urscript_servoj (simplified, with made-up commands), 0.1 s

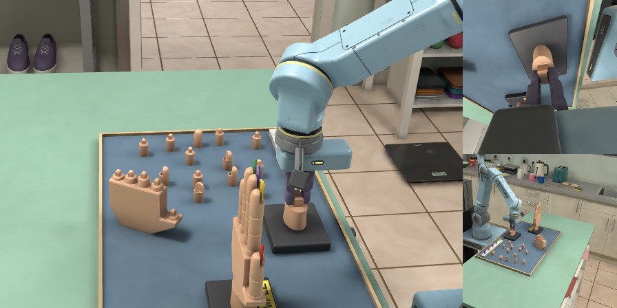R joints 5 7 -13 120 -15 63 55, 417 -101 80, 0 1 -100, -100 0 0, 13. Torso joints 406. Camera 676 782 688, -15 -85 -51, -99 15 5
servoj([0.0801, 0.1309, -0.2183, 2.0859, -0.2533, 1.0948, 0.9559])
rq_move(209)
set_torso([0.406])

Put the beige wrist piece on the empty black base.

servoj([0.0802, 0.1371, -0.2183, 2.0981, -0.2442, 1.0704, 0.9632])
rq_move(255)
